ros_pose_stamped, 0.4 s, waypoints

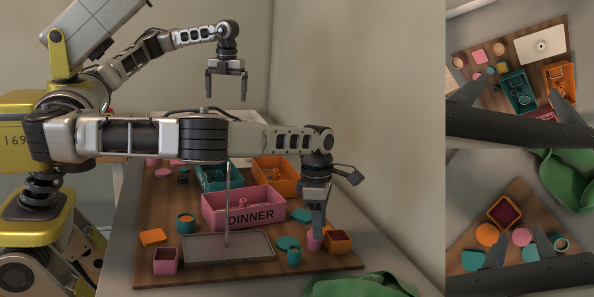R 600 -230 850, 11 -7 -99, -50 -87 0, 45. L 460 280 1049, 0 0 -100, 87 -50 0, 110. Base. Camera 260 -951 1310, 15 93 -34, 99 -15 2
right_pose: {position: {x: 0.5997, y: -0.2298, z: 0.8500}, orientation: {x: 0.964, y: -0.259, z: 0.064, w: 0.018}}
right_gripper: {position: 0.0454}
left_pose: {position: {x: 0.4604, y: 0.2795, z: 1.0491}, orientation: {x: 0.865, y: 0.501, z: -0.001, w: 0.001}}
left_gripper: {position: 0.1100}
base: {forward: 0.0000, left: 0.0000, turn_left: 0.000}

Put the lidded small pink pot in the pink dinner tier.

right_pose: {position: {x: 0.5935, y: -0.2260, z: 0.8346}, orientation: {x: 0.964, y: -0.259, z: 0.064, w: 0.018}}
left_pose: {position: {x: 0.4604, y: 0.2796, z: 1.0486}, orientation: {x: 0.865, y: 0.501, z: -0.001, w: 0.001}}
base: {forward: -0.0002, left: 0.0000, turn_left: 0.000}
